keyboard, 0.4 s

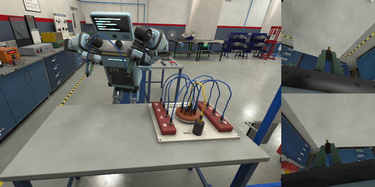R -326 284 867, -20 88 -43, 97 25 4, 14. L -61 232 764, -36 92 -12, 28 -2 -96, 14. Base. Camera 604, 1 44 90, 100 -3 0

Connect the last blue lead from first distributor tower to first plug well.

R> d65 r16 s2 k12 e13 l11 x14 L> a1 r19 s43 k3 q2 j14 x14
